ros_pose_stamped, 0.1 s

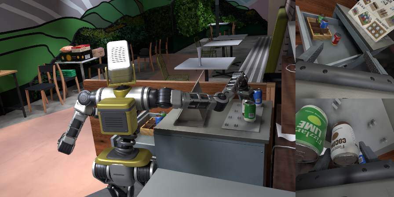R 484 -660 338, 29 -28 -91, 69 72 0, 75. L 337 230 321, 60 -73 -33, -69 -68 25, 110. Base. Camera -1218 -524 950, 91 28 -31, 26 -96 -10
right_pose: {position: {x: 0.4844, y: -0.6598, z: 0.3382}, orientation: {x: 0.366, y: 0.907, z: -0.079, w: 0.193}}
right_gripper: {position: 0.0754}
left_pose: {position: {x: 0.3369, y: 0.2302, z: 0.3209}, orientation: {x: 0.776, y: -0.246, z: 0.487, w: 0.316}}
left_gripper: {position: 0.1100}
base: {forward: 0.0000, left: 0.0000, turn_left: 0.000}

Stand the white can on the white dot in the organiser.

right_pose: {position: {x: 0.4845, y: -0.6597, z: 0.3384}, orientation: {x: 0.366, y: 0.907, z: -0.079, w: 0.193}}
right_gripper: {position: 0.0550}
left_pose: {position: {x: 0.3373, y: 0.2299, z: 0.3210}, orientation: {x: 0.776, y: -0.246, z: 0.487, w: 0.316}}
